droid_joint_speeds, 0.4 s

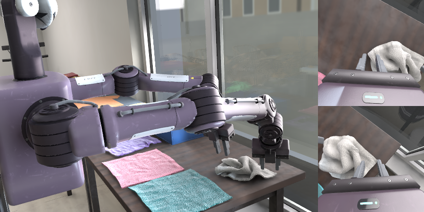R joints 92 11 -117 40 -41 26 -91, 753 -92 46, 35 36 -86, 71 -70 0, 36. L joints 94 -1 -112 36 -72 6 -30, 698 96 52, 25 10 -96, 35 -94 0, 28. Torso joints 652. Base. Camera 3 -841 544, 41 88 -25, 89 -44 -8

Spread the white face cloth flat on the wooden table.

[-0.05, -0.09, -0.03, -0.13, 0.02, 0.04, 0.00, 0.67, -0.04, 0.06, 0.03, 0.05, 0.09, -0.03, 0.01, 0.75, 0.000, 0.000, 0.000, 0.000]
